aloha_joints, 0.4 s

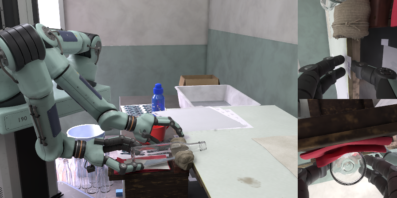R joints 7 72 -3 127 -23 -89 -77, 539 24 165, 61 76 -24, -71 65 26, 65, tips 0 -45 177, 15 43 178, -15 43 178. L joints -66 96 -46 122 99 -36 24, 554 244 174, 61 72 -34, -22 -26 -94, 7, tips 0 15 176, 15 -15 178, -15 -15 178. Torso joints 450. Camera 1201 -709 644, -61 74 -27, 77 64 0
[-1.145, 1.684, -0.805, 2.133, 1.732, -0.630, 0.420, 0.05, 0.000, 0.015, 0.176, 0.015, -0.015, 0.178, -0.015, -0.015, 0.178, 0.122, 1.261, -0.047, 2.216, -0.393, -1.555, -1.347, 0.43, 0.000, -0.045, 0.177, 0.015, 0.043, 0.178, -0.015, 0.043, 0.178, 0.450]

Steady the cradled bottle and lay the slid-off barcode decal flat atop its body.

[-1.149, 1.683, -0.802, 2.135, 1.736, -0.631, 0.419, 0.00, 0.000, 0.008, 0.176, 0.015, -0.008, 0.178, -0.015, -0.008, 0.178, 0.121, 1.261, -0.047, 2.214, -0.393, -1.554, -1.346, 0.33, 0.000, -0.040, 0.176, 0.015, 0.040, 0.178, -0.015, 0.040, 0.177, 0.450]
